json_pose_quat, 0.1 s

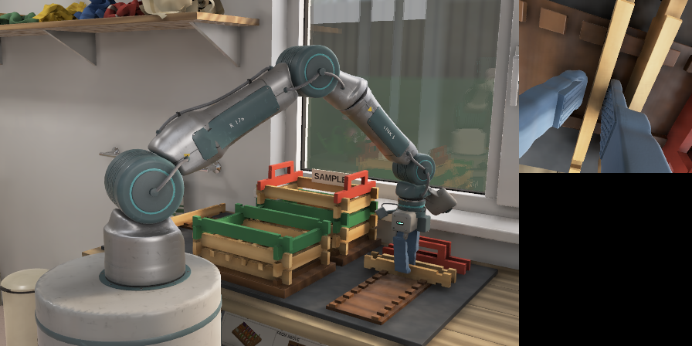R 683 -74 43, 0 1 -100, 95 33 0, 20. Base. Camera -356 -987 526, 54 82 -18, 84 -55 1
{"arm": {"position": [0.683, -0.074, 0.043], "rotation": [0.001, -0.581, -0.814, -0.003], "gripper": 0.020}, "base": [0.000, 0.000, 0.000]}

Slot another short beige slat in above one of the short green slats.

{"arm": {"position": [0.681, -0.074, 0.039], "rotation": [0.000, -0.581, -0.814, -0.003]}}
